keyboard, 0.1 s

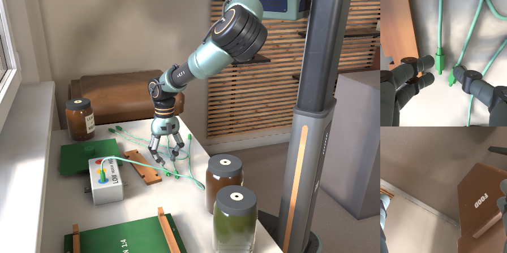R 209 350 1748, 0 100 0, -55 0 -84, 126, tips 0 -75 146, 12 74 147, -12 74 147. L -70 549 938, 3 100 -5, 92 -1 40, 21, tips 0 20 146, 12 -19 146, -12 -18 146. Base. Camera 604, 0 42 91, 100 -1 0

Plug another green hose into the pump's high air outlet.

L> a1 f6 s1 x1
